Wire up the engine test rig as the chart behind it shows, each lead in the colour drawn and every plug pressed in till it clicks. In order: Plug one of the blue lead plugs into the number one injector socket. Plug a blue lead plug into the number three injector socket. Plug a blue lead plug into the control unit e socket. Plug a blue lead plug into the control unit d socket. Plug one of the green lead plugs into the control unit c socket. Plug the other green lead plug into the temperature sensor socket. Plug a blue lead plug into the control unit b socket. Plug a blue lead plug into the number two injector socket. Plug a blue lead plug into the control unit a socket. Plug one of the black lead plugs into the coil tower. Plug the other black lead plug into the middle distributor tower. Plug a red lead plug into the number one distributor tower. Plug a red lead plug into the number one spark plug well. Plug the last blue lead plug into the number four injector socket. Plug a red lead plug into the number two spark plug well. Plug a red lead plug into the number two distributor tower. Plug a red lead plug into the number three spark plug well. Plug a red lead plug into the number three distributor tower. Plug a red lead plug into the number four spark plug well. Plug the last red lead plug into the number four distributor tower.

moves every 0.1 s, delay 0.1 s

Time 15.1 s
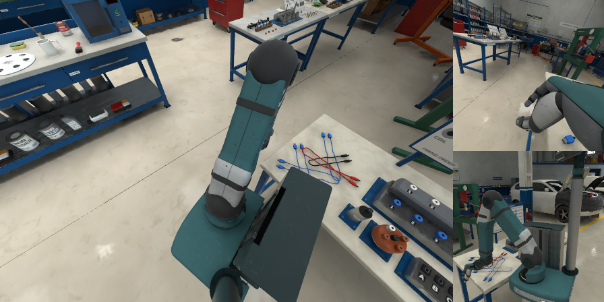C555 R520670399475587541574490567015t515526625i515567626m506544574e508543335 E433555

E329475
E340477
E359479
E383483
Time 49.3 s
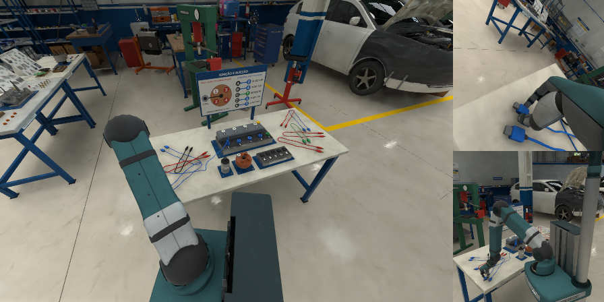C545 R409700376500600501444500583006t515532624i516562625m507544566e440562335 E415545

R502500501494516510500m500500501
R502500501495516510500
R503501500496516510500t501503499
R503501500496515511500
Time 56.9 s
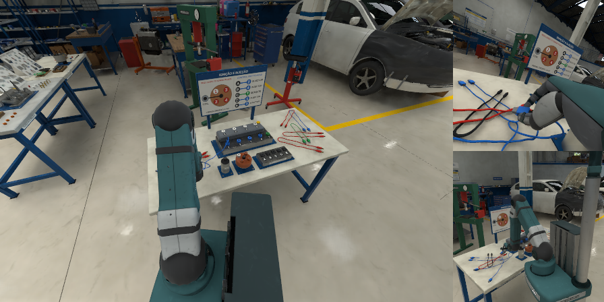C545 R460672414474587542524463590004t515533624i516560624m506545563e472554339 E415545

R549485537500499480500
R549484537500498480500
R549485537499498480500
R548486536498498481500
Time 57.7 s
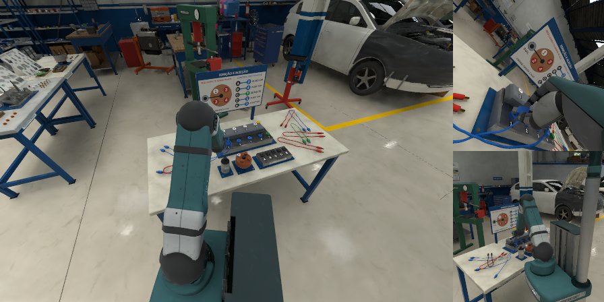C545 R498661442517591539498461592004t515533624i516560624m506545563e485555340 E415545

hold
Rt500518493i503482493
Rt499511497i502489497m500500499
hold
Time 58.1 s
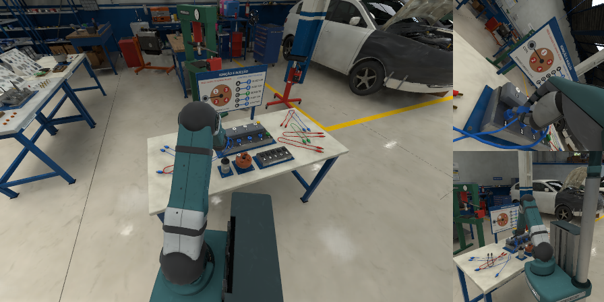C545 R498661442518590539497461592005t515533624i516560624m506545563e485556340 E415545

Rt500511497
Ri502489496
B502500498
B512500488
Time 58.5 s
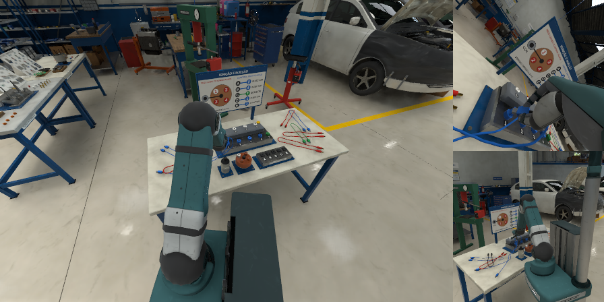C545 R498661442518590539497460592005t514532624i516560625m506545562e485556340 E415545

B528499472
R499500500 B542498458
B547498453
B543498459
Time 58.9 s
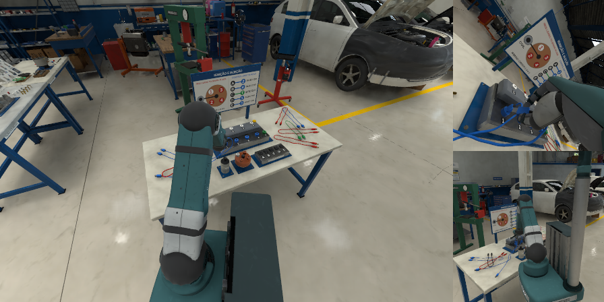C545 R499661442518590539497460592005t514532624i516560625m506545562e486556340 E415545

B531499471
B515500487
R500499500
hold
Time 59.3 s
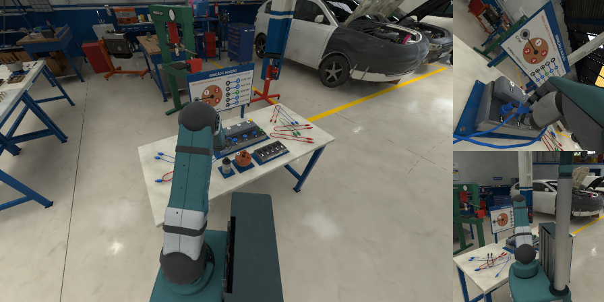C545 R499661442518590539497461592005t514532624i516560625m506545562e486556340 E415545

hold
hold
hold
Rt502512497m500500501
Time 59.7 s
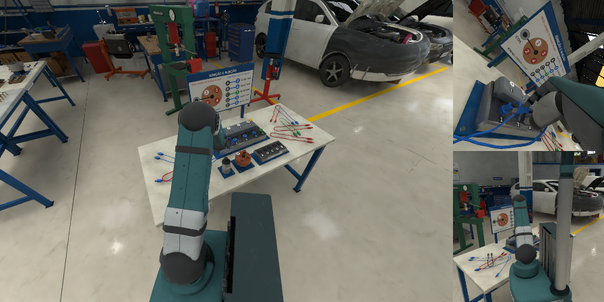C545 R498661442518590539497460592005t514532624i516560625m506545562e485555340 E415545

hold
hold
hold
hold
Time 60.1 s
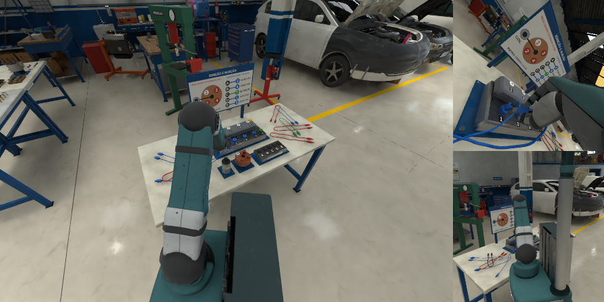C545 R498661442518590539497460592005t515532625i516560625m506545563e485555340 E415545

hold
hold
hold
hold
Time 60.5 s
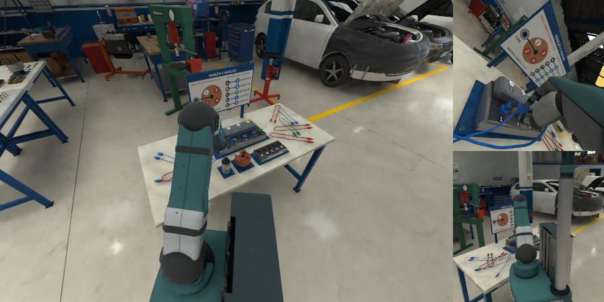C545 R498661442518590539497460592005t515532625i516560625m506545563e485555340 E415545

hold
hold
hold
R513489515499498494500
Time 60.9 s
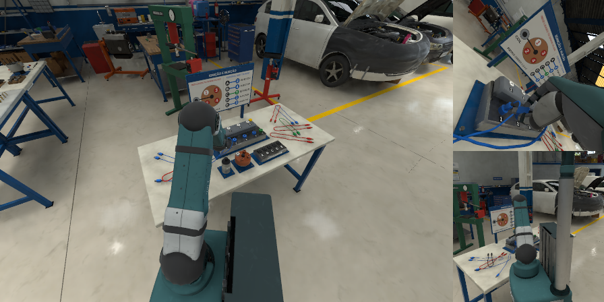C545 R498661442518590539497460592005t515532625i516560625m506545563e485555340 E415545

R527480530497496487500
R535484540496494483500t501513495i501488496
R536498541496494482500t502516494i502486495
R536511541496494482500t502519493i503483494
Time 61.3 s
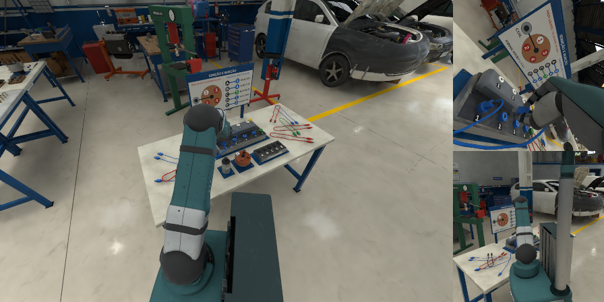C545 R511656456534587537483467593005t515533624i516560625m506545563e489561344 E415545

R536520540496493483500t502521492i503481492
R535525539496493483500t502523491i503478491
R533526537497493484500t502525490i504476489
R529524532497494486500
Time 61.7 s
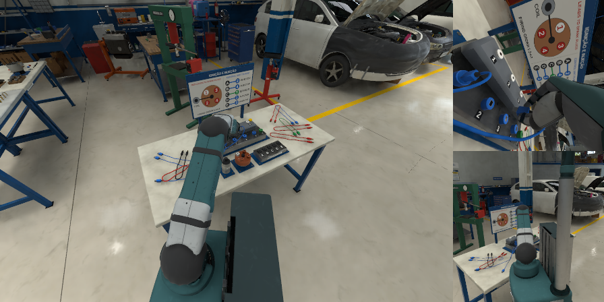C545 R526664472550579535468479592004t515533624i516560625m506545563e495580355 E415545

R524521526498495489500
R518517519498496491500t503525490
R512513514499497494500
R506508508
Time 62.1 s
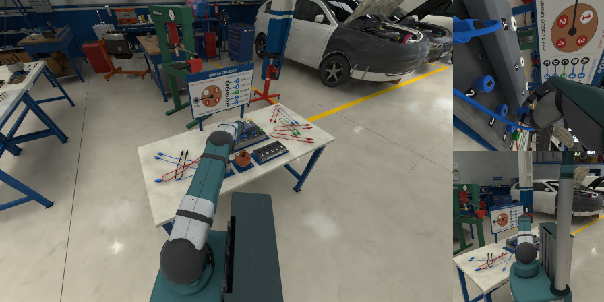C545 R535671481558574535460487591004t513534624i519560625m506545563e498596360 E415545

R502503503t504519493i500483493
R500500500501500499500t503511497i498490497m500500499
hold
hold
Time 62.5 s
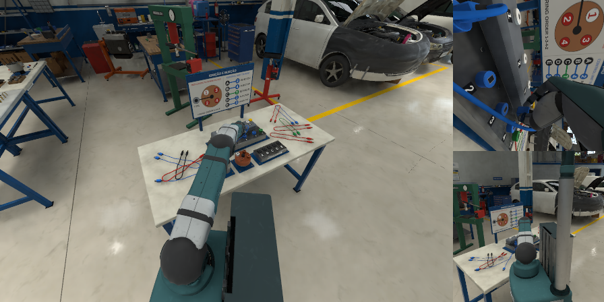C545 R535672482558573536460487591005t515533624i517561625m506545562e498598360 E415545

R500500500500500500500
R502499498
R515496492499502500500
R529493485498504500500
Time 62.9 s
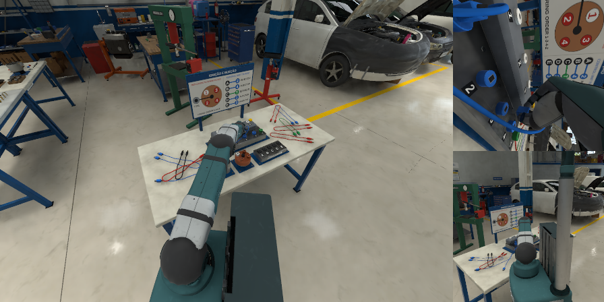C545 R538672480559573535461488591005t516533624i515561625m506545562e499597359 E415545

R538492481498505500500t501513496i502488496m500500501
R536493481498505500500t501512496
R524495488
R510498495499501500500
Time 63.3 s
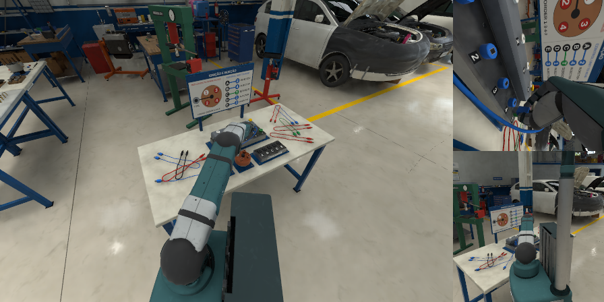C545 R550669474561573530466490594005t516533624i515561625m506545562e503593357 E415545

hold
hold
hold
hold
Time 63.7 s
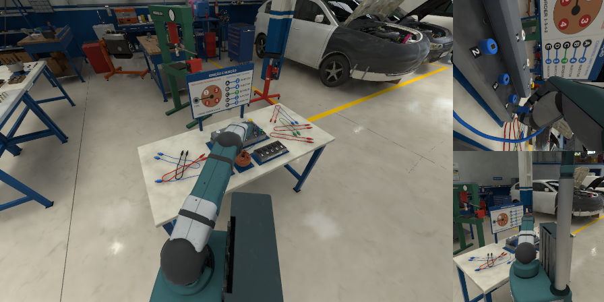C545 R551669473561573529467490594005t516533624i516561625m506545563e504592357 E415545

hold
B499500502
B491500513
B477499531
